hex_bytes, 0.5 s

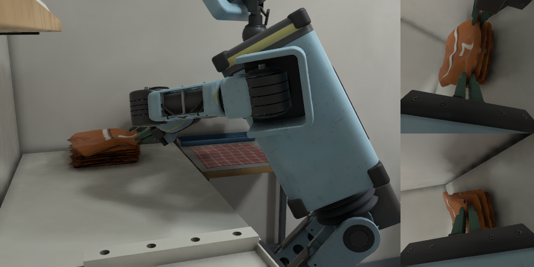R -258 367 1614, -83 56 -6, 54 83 16, 8. L -214 366 1469, -82 48 30, 54 83 15, 8. Base. Camera 1251, 0 23 97, 100 1 0

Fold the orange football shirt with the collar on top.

81561279E7BA7FE7F8EE08266127AA7BA8027D0ED8800800800
